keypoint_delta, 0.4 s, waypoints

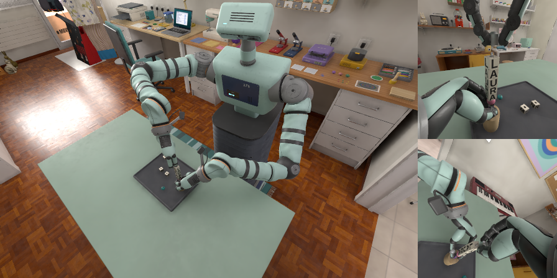R -149 531 394, -1 100 1, 25 1 -97, 5, tips 13 30 104, 18 49 105, 3 46 105. L -147 653 392, -54 71 46, 64 0 77, 5, tips 13 -29 104, 18 -47 105, 3 -47 105. Base. Camera 718, -3 73 69, 100 5 0

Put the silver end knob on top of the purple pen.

R497500498492500485515500516t501509497i500493497m500496498 L500500500496500496503500505t501493498i500504498m500504498 B500500500
